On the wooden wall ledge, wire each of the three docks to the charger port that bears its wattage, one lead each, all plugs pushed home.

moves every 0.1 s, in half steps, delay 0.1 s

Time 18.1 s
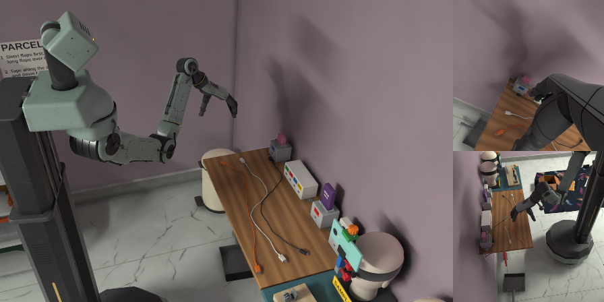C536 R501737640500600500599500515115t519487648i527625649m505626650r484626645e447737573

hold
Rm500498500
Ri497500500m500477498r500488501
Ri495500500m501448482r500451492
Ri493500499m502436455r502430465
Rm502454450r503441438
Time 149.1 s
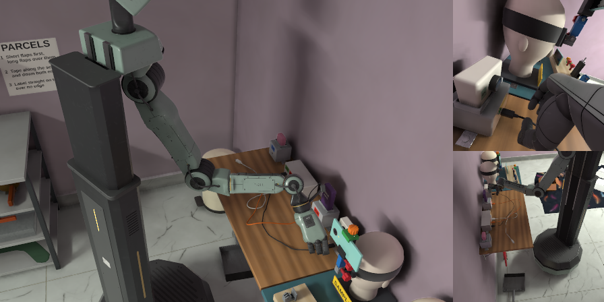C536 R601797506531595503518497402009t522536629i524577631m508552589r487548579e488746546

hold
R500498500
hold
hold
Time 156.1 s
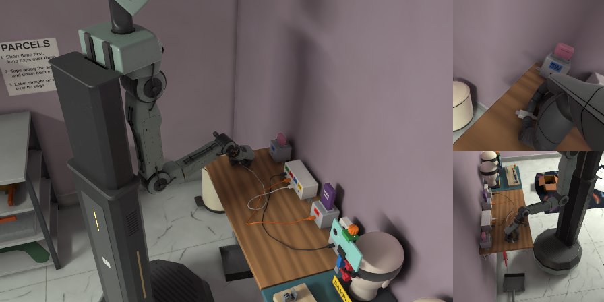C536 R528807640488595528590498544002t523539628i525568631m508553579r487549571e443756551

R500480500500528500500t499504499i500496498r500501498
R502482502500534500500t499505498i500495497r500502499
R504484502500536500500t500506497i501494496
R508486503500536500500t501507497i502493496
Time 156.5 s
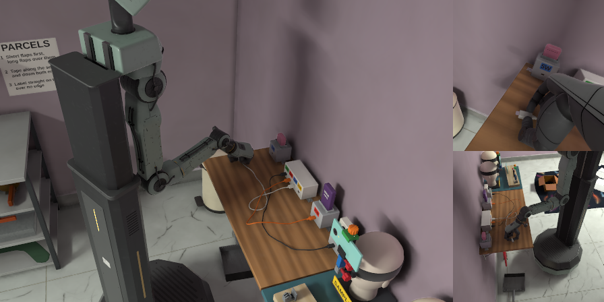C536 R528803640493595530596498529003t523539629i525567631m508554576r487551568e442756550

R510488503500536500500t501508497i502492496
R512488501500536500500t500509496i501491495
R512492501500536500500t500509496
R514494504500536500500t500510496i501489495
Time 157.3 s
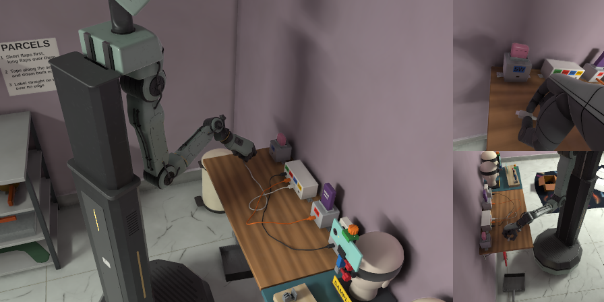C536 R534798641511595530596498473002t523539629i524567632m508554576r487552567e449756559

R516498504500536500500
R514500504500536500500
R515500506500536500500
R515500506498536500500
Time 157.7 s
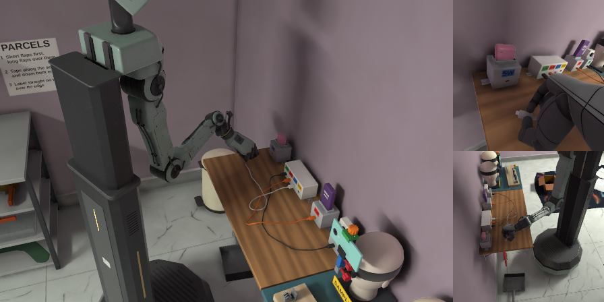C536 R538798641519595526585498448002t523539629i524567632m508554576r487552567e454755567

R515500506498534500500
R515502506500534500500
R516502504500536500500
R516502504498536500500
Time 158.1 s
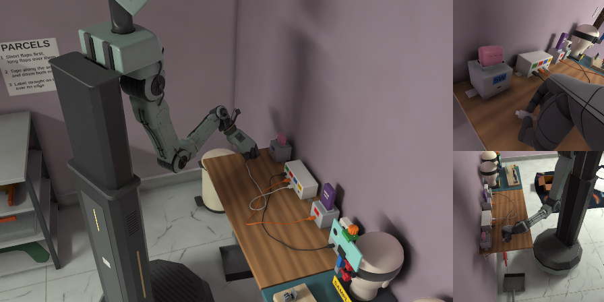C536 R542798642526595519565497424002t523539629i524567632m508554576r487552567e460752578

R515502506498536502500
R515502506500536502500
R516502504500534500500
R516502504500534500500
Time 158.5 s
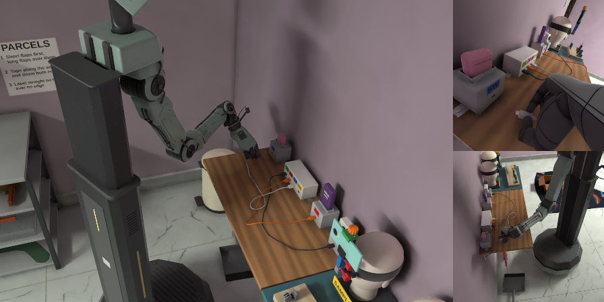C536 R545799643530595512544497410002t523539629i524567632m508554576r487552567e467746590

R515500506500536500500
R512500503500528500500t500509496i502490494
R506500501t500510496
Rt500509496i502491494
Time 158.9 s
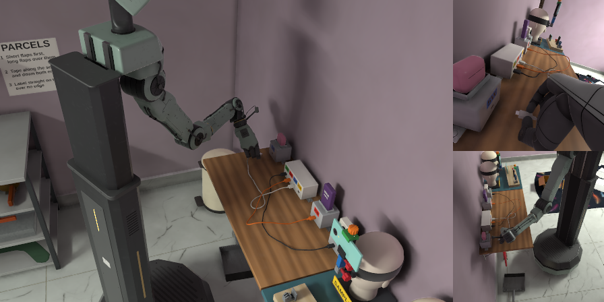C536 R549799644533594503517497402003t523539629i524567632m508554576r487552567e474739600

Rt500506498i501493496
Rt500505498i501494496
hold
R506502503i501494497
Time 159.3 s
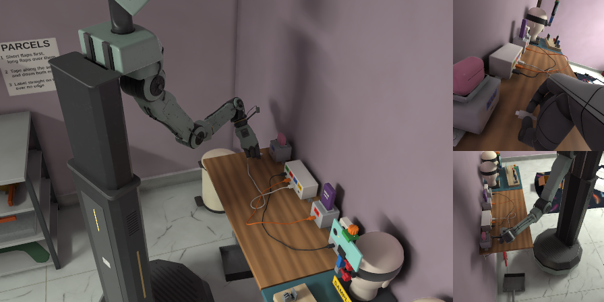C536 R549799644533594503517497401003t523539629i524567631m508554576r487552567e475739600

R521506507
R537508512
R541506515502500498500
R537504512t500506498i501493496
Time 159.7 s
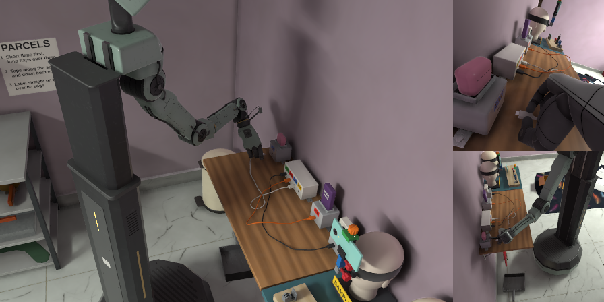C536 R553800645533594502517497401003t523539629i524567631m508554576r487552567e478736603

R527502509t500507497i501492495
R517500506t501508497i502491495
Rt500507498i501493496
Rt500505498i501494497
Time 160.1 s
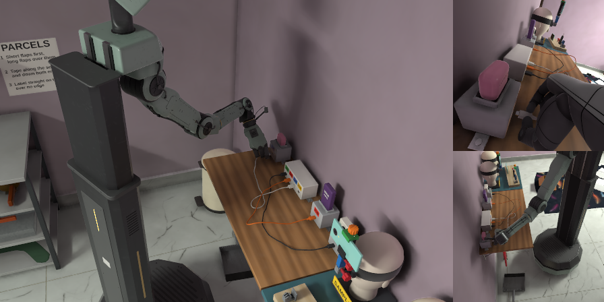C536 R560801647533594503517497401003t523539629i524567631m508554576r487552567e483731607

hold
hold
R502498502500502500500
R506498503500504500500
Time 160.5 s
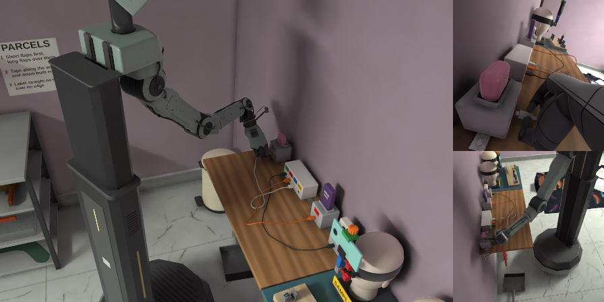C536 R560801647533594503517498401003t523539629i524567631m508554576r487552567e483731607

R506500503500504500500
R504500502
R504498502
R504498500
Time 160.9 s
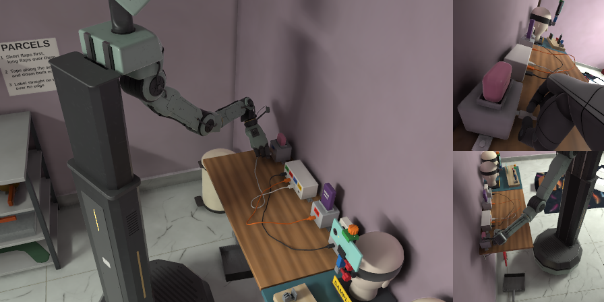C536 R561801648533594502514497401003t523539629i524567631m508554576r487552567e484729608

R506500501
Rt501507498i502493496
Rt501508497i502492495
R504500500i502491495
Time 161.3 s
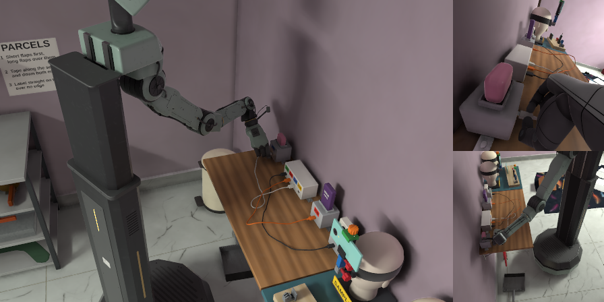C536 R561801648534594503515498401003t522539629i525567631m508554576r487552567e485728609

Rt501509496i501490494
Rt502510496i502489494
Ri502489494
Rt502512495i502487493
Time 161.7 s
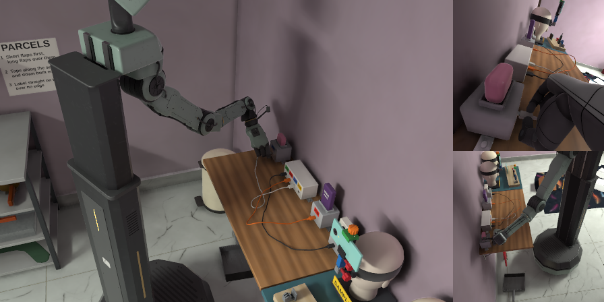C536 R561801648534594503515498401003t522539629i525567631m508554576r487552567e485728609

Rt503518491i503482488r500499501
Rt503520491r500499500
Rt503520490i504481487
R506502501
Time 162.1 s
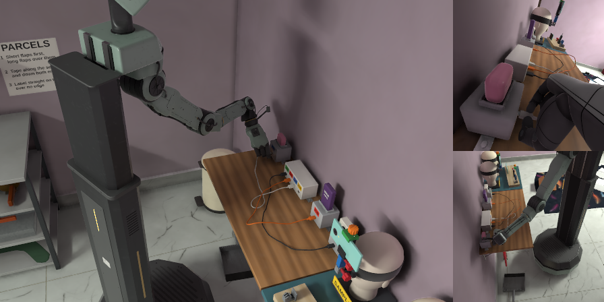C536 R561801648534594503515498401002t522539629i524567631m508554576r487551568e485728609

R508502501
R510500501
R512500501
R512500501
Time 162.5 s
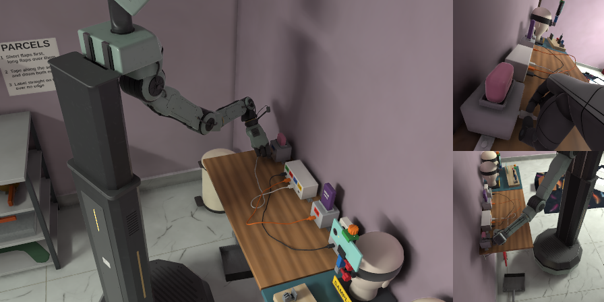C536 R562801648534594503515497401002t522539629i525567631m508554576r487551567e485728609

R514500504
R514500504
R514500504
R516500504
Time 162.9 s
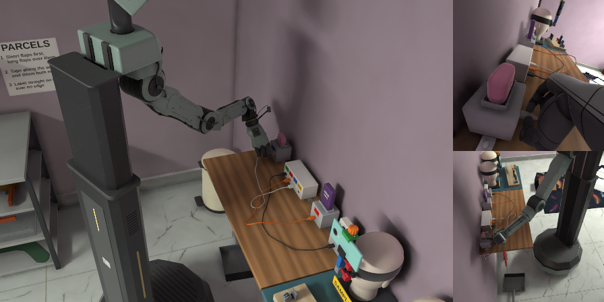C536 R562801648534594502515497401002t521540629i525567631m508554576r487551567e486727610

hold
R518500504
R518500504
R518500504
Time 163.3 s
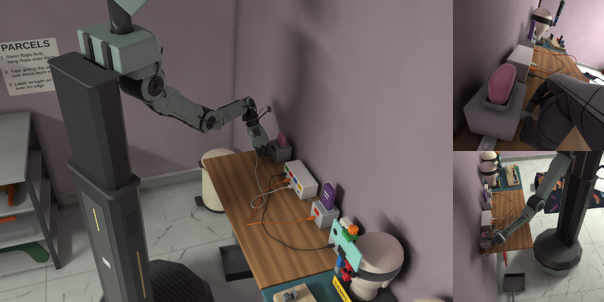C536 R563801648534594502515497401002t521540628i525567631m508554576r487551567e487726610

hold
hold
R506500501t503515493i502485491
R500500500t501505498i501494497
